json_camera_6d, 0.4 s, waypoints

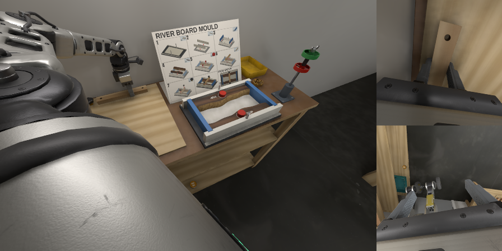R 433 172 150, 0 62 79, 70 56 -44, 110. L -287 -170 720, 0 61 79, 40 72 -56, 33. Base. Head 45 52. Camera 486, 0 -62 -79
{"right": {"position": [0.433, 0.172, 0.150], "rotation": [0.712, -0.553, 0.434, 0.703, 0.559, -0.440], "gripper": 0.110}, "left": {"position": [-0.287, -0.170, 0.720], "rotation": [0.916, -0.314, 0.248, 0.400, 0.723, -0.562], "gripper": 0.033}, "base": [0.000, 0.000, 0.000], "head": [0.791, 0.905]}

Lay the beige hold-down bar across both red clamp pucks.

{"right": {"position": [0.433, 0.173, 0.150], "rotation": [0.712, -0.553, 0.434, 0.703, 0.559, -0.440], "gripper": 0.110}, "left": {"position": [-0.239, -0.129, 0.667], "rotation": [0.854, -0.406, 0.325, 0.520, 0.671, -0.529], "gripper": 0.000}, "base": [0.000, 0.000, 0.000], "head": [0.790, 0.905]}
